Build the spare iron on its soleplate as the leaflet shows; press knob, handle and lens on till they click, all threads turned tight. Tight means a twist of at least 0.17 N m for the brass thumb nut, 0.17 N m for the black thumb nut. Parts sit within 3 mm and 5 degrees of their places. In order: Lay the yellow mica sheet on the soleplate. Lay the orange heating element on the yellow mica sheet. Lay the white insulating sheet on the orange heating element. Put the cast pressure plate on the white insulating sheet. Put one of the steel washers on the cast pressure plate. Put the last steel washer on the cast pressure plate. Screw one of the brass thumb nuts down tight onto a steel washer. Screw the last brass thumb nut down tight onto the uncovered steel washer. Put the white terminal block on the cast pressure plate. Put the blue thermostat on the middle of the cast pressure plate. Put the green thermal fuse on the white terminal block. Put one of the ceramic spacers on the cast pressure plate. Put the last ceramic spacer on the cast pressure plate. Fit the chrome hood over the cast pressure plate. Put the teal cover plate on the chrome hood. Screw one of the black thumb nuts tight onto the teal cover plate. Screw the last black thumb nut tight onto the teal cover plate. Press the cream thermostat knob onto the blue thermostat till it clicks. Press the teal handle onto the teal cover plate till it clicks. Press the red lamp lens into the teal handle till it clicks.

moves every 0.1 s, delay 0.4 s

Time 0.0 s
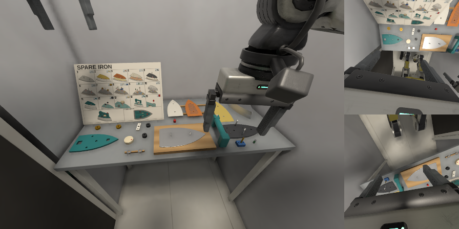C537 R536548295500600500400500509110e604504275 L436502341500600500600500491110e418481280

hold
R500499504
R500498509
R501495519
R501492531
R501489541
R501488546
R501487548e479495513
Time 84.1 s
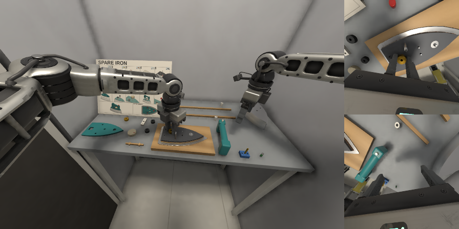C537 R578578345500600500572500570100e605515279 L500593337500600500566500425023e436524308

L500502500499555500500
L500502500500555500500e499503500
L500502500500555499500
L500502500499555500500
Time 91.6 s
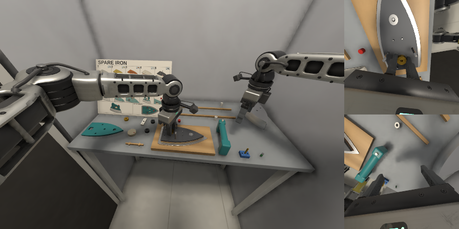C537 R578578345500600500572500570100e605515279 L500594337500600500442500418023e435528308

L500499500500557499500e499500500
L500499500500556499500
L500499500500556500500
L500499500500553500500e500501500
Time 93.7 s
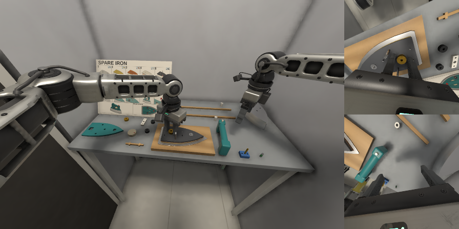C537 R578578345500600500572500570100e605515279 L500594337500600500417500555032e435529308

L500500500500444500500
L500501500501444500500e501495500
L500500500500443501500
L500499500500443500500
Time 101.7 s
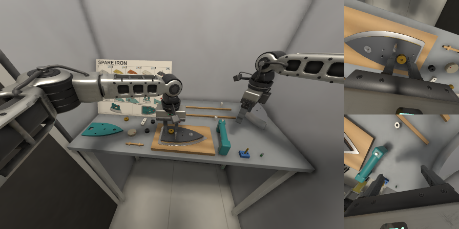C537 R578578345500600500572500570100e605515279 L500594337500600500400500495032e435529308

L500500500501444500500e501495500
L500500500501444501500
L500499500500444501500
L500501500500443500500e501498500
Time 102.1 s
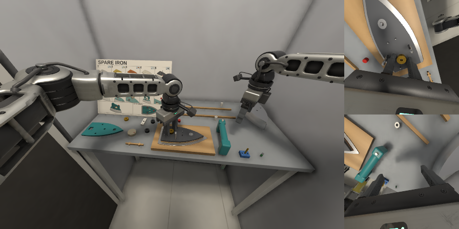C537 R578578345500600500572500570100e605515279 L500593337500600500436499423032e435528308

L500500500500443500500
L500500499500444500500e502495500
L500500500500444500500
L500500500501444500500
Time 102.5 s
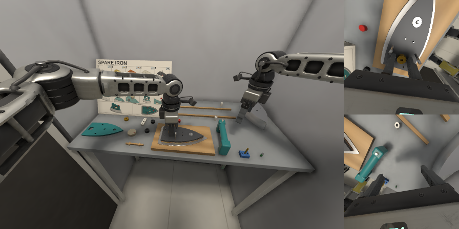C537 R578578345500600500572500570100e605515279 L500594337499600500514500401032e436527308

L500500500500444500500e502495500
L500500500500444500500
L501499500500443500500
L500500500500443500500e503495500
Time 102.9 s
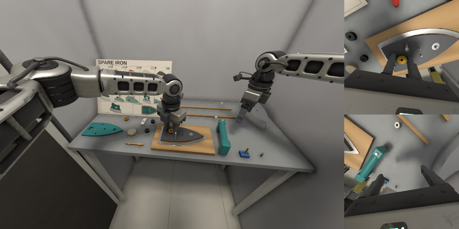C537 R578578345500600500572500570100e605515279 L500594337500600500583500444032e436525308

L500500500500444501500
L500500500501444501500
L500500500501444500500e501493499
L500500500501444500500
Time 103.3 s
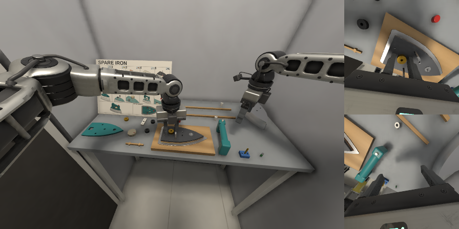C537 R578578345500600500572500570100e605515279 L500594337500600500597500524032e436524308

L500500500500444500500
L500500500500447500500
L500500500500466500500
L500500500
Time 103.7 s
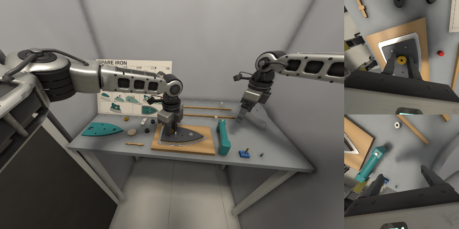C537 R578578345500600500572500570100e605515279 L500594337500600500548500588032e437521308

hold
hold
hold
L500500500500500500500
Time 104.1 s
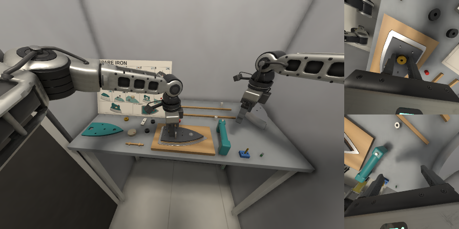C537 R578578345500600500572500570100e605515279 L500594337500600500489500599032e438520307

hold
L500501500
Le500497499
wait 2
L500500500500523500487
L500500500500546500500
L500500500500556500500e498506501
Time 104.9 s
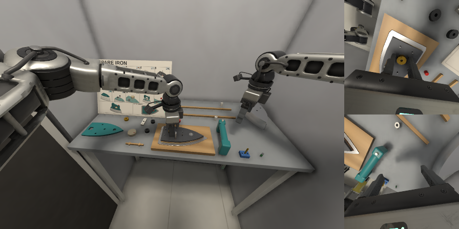C537 R578578345500600500572500570100e605515279 L500594337500600500489500599032e438519307

L500500500500556500500
L500500500499556500500e499502500
L500500500499556500500
L500500500499557500500
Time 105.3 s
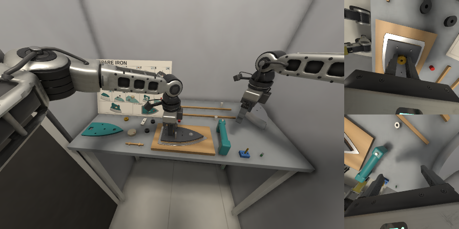C537 R578578345500600500572500570100e605515279 L500594337500600500522500598022e437520308

L500500500499557500500
L500500500499556500500e499503500
L500500500500556499500
L500500500500556499500
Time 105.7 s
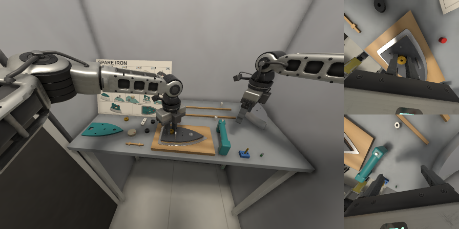C537 R578578345500600500572500570100e605515279 L500594337499600500587500550022e437522308

L500500500499557500500e499503500
L500500500499557500500
L500500500500556500500
L500500500500556500500e500501500
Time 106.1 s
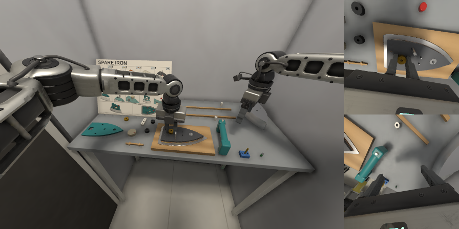C537 R578578345500600500572500570100e605515279 L500594337500600500595500469022e436524308

L500500500500556500500
L500500500499557500500
L500500500499557500500
L500500500499556499500e499502500
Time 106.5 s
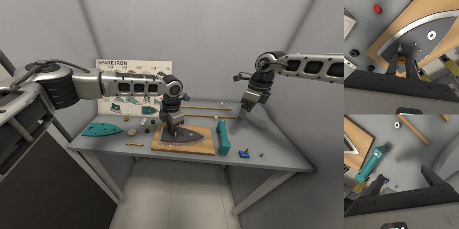C537 R578578345500600500572500570100e605515279 L500594337499600500541500409022e436527308

L500500500500556499500
L500500500500556500500
L500499500500557500500e500501500
L500499500500557500500
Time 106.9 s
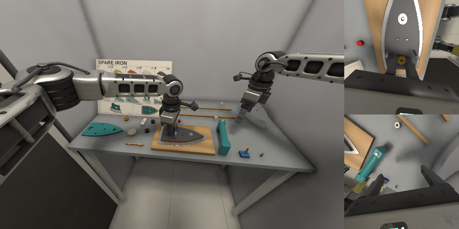C537 R578578345500600500572500570100e605515279 L500594337499600500460500408022e436528308

L500499500499556500500
L500499500499556500500e500502500
L500499500500556500500
L500499500500557499500e499500500
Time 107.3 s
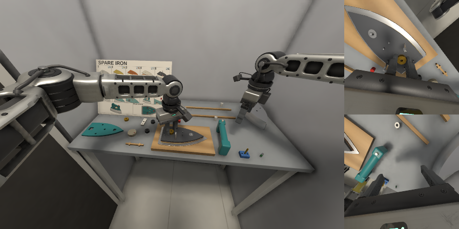C537 R578578345500600500572500570100e605515279 L500594337500600500405500468022e435529308

L500499500499553499500
L500499500500533500500
L500499500500512500500
hold
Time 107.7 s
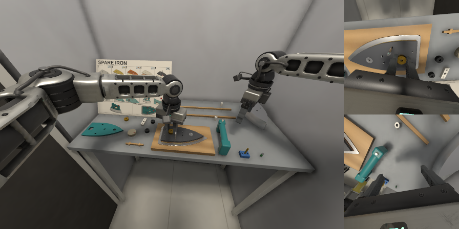C537 R578578345500600500572500570100e605515279 L500594337499600500412499548022e435530308

hold
hold
hold
hold
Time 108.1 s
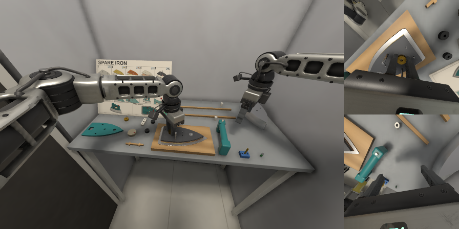C537 R578578345500600500572500570100e605515279 L500594337499600500447500585022e435530308

hold
L500498500
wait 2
L500498500500477500510
L500498500500454500500e501495500
L500499500500445500500
L500501500500444500500
L500501499500443500500
L499500499500443501500e501496500
L500500500500444501500
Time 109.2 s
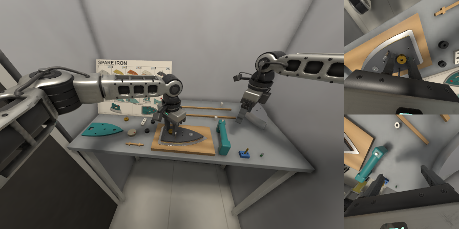C537 R578578345500600500572500570100e605515279 L500594337500600500422500563032e435530308

L500500500501444501500
L500501500500444500500e501497500
L500500500500444500500
L500500500500444500500
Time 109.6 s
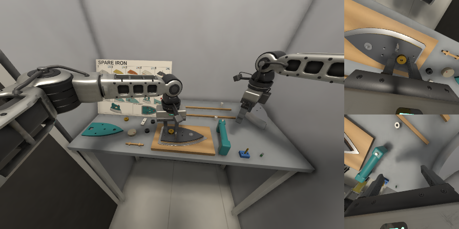C537 R578578345500600500572500570100e605515279 L500594337500600500401500485032e435529308

L500500500500444500500e501496500
L500500500500443501500
L500499500500443501500
L500500500501444500500e501496500
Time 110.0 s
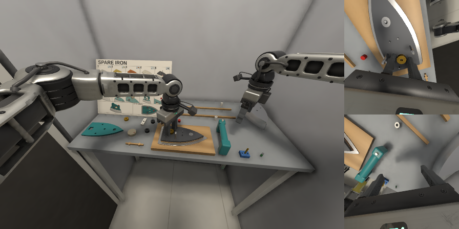C537 R578578345500600500572500570100e605515279 L500593337500600500445500417032e435527308

L500500500501444500500
L500500500500444500500
L500500500500444500500e502496500
L500500500500443500500
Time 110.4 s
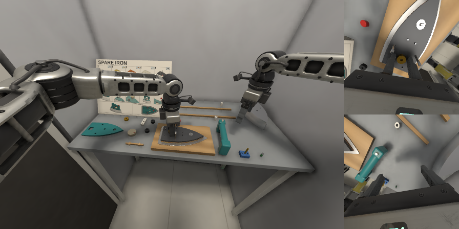C537 R578578345500600500572500570100e605515279 L500593337499600499525500403032e436526308

L500500499500443500500
L500500500500444500500e502496500
L500500500500444501500
L500500500500444501500e502493499
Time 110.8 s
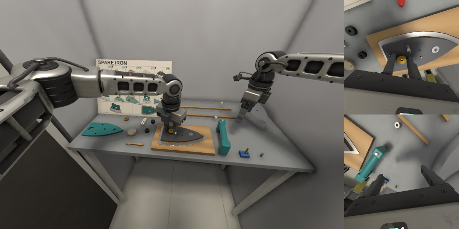C537 R578578345500600500572500570100e605515279 L500594337500600500588500453032e436525308

L500500500500444500500
L500500501501444500500
L500500500501443500500e502492499
L500500500500443500500
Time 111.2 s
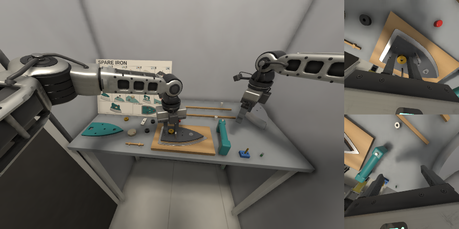C537 R578578345500600500572500570100e605515279 L500593337499600500594501533032e437523308

L500499500500448500500
L500500500500467500500
hold
L500500500500498500500
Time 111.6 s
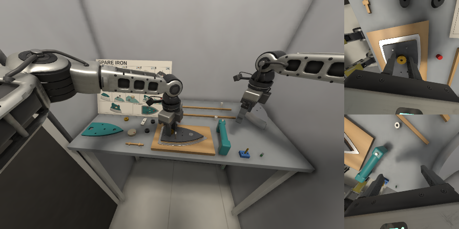C537 R578578345500600500572500570100e605515279 L500594337500600500539500592032e437520307

L500500500
hold
hold
hold
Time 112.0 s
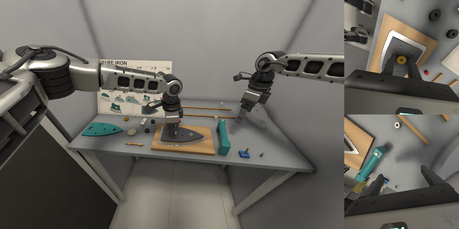C537 R578578345500600500572500570100e605515279 L500594337500600500489500599032e438519307

L500501500
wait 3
L500500500500523500487
L500500500500546500500e501503501
L500500500500556500500
L500500500500556500500
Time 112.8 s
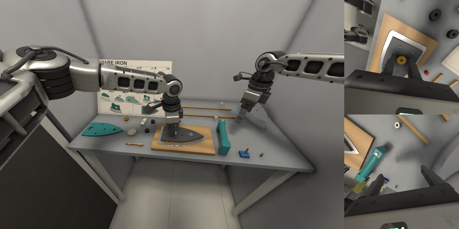C537 R578578345500600500572500570100e605515279 L500594337500600500489500599032e438519307

L500500500500556500500e499506501
L500501500499556500500
L500501500499557500500e498504500
L500500500500557500500
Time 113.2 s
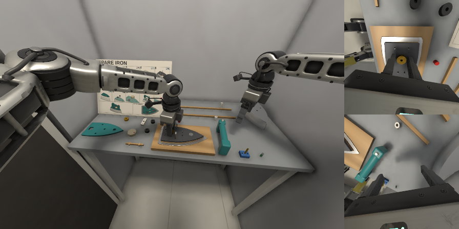C537 R578578345500600500572500570100e605515279 L500594337500600500542500591032e437521308

L500500500500556500500
L500500500499556500500e499504500
L500500500499557500500
L500500500500557500500e499502500
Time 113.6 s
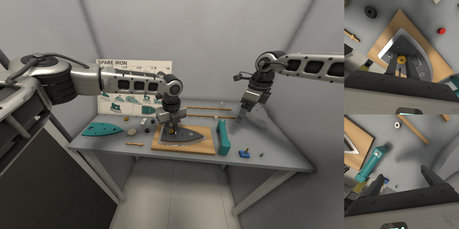C537 R578578345500600500572500570100e605515279 L500594337500600500595500531023e437523308

L500500500500556499500
L500500500499556499500
L500500500499556500500e499503500
L500500500500556500500
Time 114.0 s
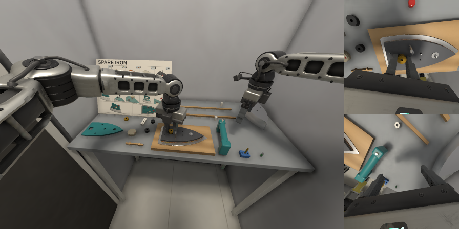C537 R578578345500600500572500570100e605515279 L500593337499600500587501450023e436525308

L500500500500557500500
L500500500499557500500e500502500
L500500500499556500500
L500500499500556500500
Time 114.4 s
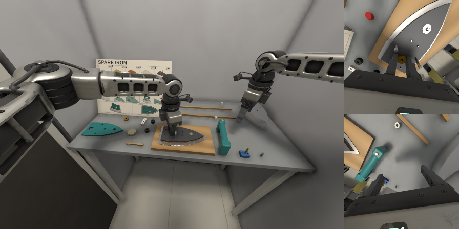C537 R578578345500600500572500570100e605515279 L500594337500600500522500402023e436527308

L500500499500557500500e500500500
L500500499499557500500
L500500499499556500500
L500500499499556500500
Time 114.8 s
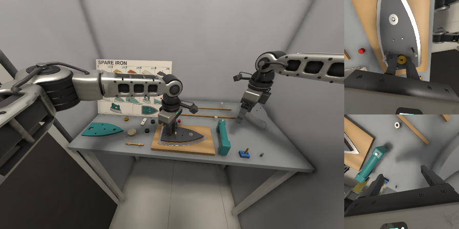C537 R578578345500600500572500570100e605515279 L500594337499600500442500418023e436528308

L500500499499557500500e500501500
L500500499499557500500
L500500499499556500500
L500500499499552500500e500501500
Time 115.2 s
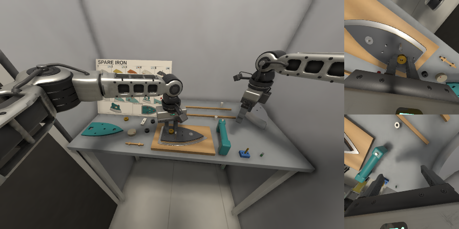C537 R578578345500600500572500570100e605515279 L500594337499600500401499488023e435529308

L500500499499533500500
L500500499500513500500
hold
hold
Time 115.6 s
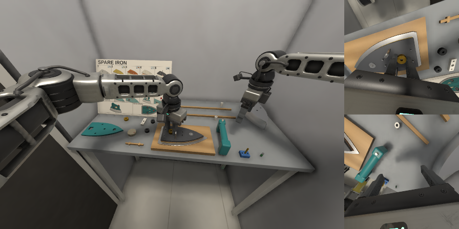C537 R578578345500600500572500570100e605515279 L500594337499600500424499565023e435530308

L499500500500476500510
L499500500500453500508e500498500
L500500500500444500500
L501500500500444500500
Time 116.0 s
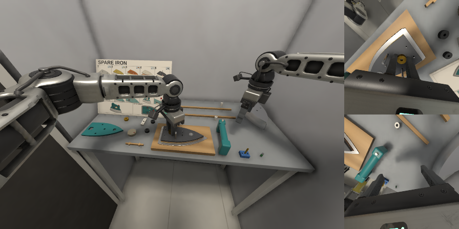C537 R578578345500600500572500570100e605515279 L500594337499600500447499585023e435530308

L500500500500443500500e501496500
L500500500501443500500
L500499500501444501500
L500500500500444500500
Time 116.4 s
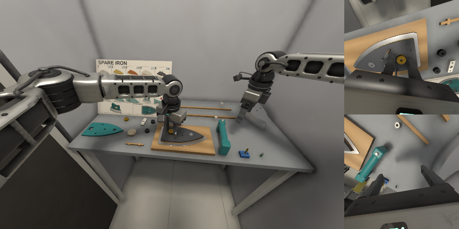C537 R578578345500600500572500570100e605515279 L500594337499600500411500546031e435530308

L500500500500443500500e501496500
L499500500500443500500
L500500500500444500500
L500500500500444500500e501497500
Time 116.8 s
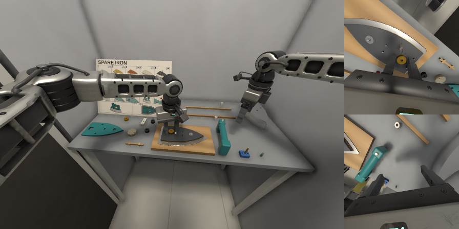C537 R578578345500600500572500570100e605515279 L500594337499600500406499465031e435528308

L500500500500444501500
L500499500500444501500
L500500500500443500500e501496500
L500500500501443500500
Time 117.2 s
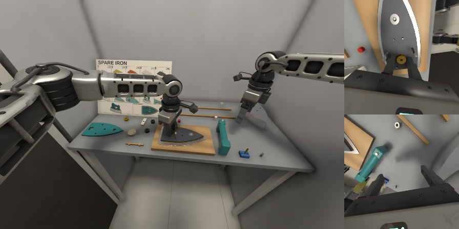C537 R578578345500600500572500570100e605515279 L500594337500600500463500407031e435528308

L500500500501444500500
L500500500500444500500e502496500
L500500500500444500500
L500500500500444500500
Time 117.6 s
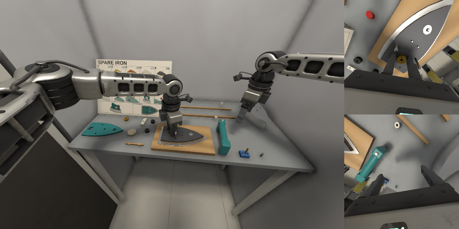C537 R578578345500600500572500570100e605515279 L500594337500600500544500410031e436526308

L500500500500443500500e502496500
L500500500500443500500
L501500500500444501500e503493499
L500500500500444500500
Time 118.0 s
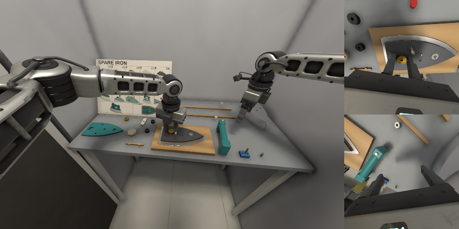C537 R578578345500600500572500570100e605515279 L500594337500600500596500472031e436524308

L500500500501444500500
L500500500501443500500e501493499
L500500500500443500500
L500500500500447500500
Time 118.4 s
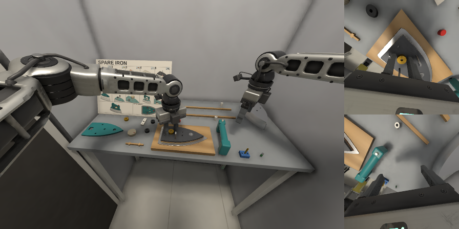C537 R578578345500600500572500570100e605515279 L500594337500600500585501552031e437522308

L500500500500467500500
L500500500500488500500
hold
hold
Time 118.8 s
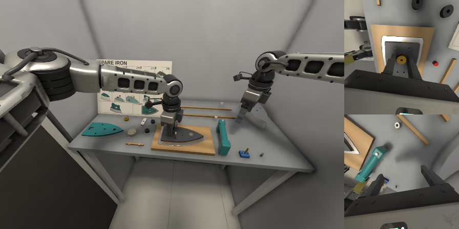C537 R578578345500600500572500570100e605515279 L500594337500600500518500598031e437520308

L500500500500523500469e501499500
L500500500500547500500
L500500500500556500500
L500500500499556500500
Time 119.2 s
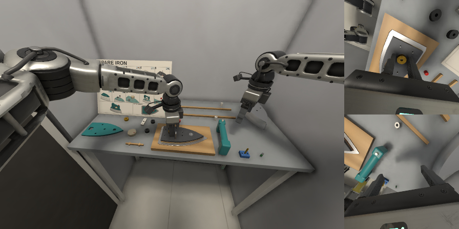C537 R578578345500600500572500570100e605515279 L500594337500600500488500599031e438520307

L500500500499557500500e498504500
L500501500500554500500
L500501500500541500500
L500501500500527500500
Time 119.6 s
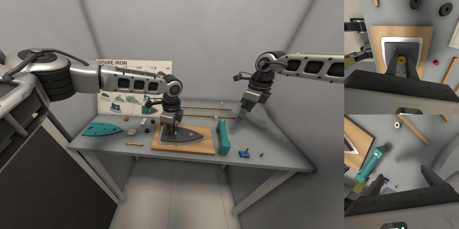C537 R578578345500600500572500570100e605515279 L500594337500600500541500591022e437521308

L500502500500520500500
L500502500500519500500
L500502500499519500500e501500500
L500502500499521500500
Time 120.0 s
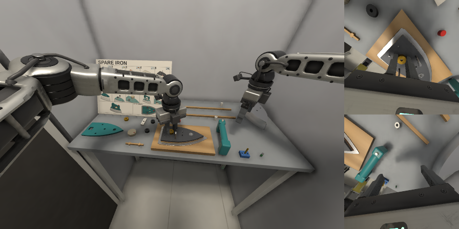C537 R578578345500600500572500570100e605515279 L500594337500600500592500539021e437523308

L500502500500534500500
L500502500500548500500
L500502500500555500500e499502500
L500502500499556500500
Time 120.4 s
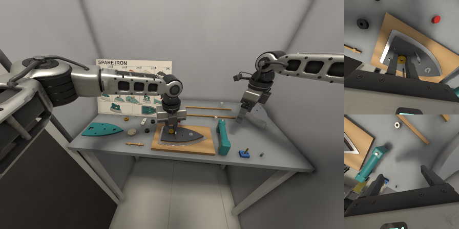C537 R578578345500600500572500570100e605515279 L500594337500600500599500511021e437524308

L500502500499556500500
L500502500499556500500e499504500
L500502500499557500500
L500502500499557500500
